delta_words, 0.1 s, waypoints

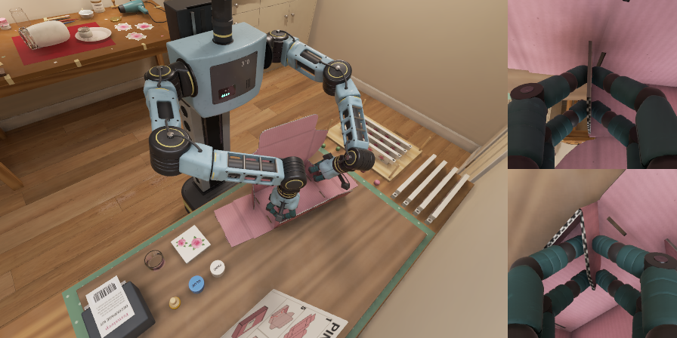R 133 713 414, 2 100 8, -95 -1 30, 0, tips 18 -9 130, 19 7 128, -19 10 129, -19 -6 129. L 277 728 597, -35 84 43, -77 1 -64, 0, tips 18 4 130, 19 -8 131, -19 -8 130, -19 4 129. Base. Camera 782, 5 77 64, 100 -6 0

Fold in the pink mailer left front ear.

R left 15 tipnear 4 ccw 23 tipleft 1 open 6t500497500i500505501m500503500r500496501 L down 4 tipnear 1 tipright 1t501474482i500539468m500538472r500466470 B500500500
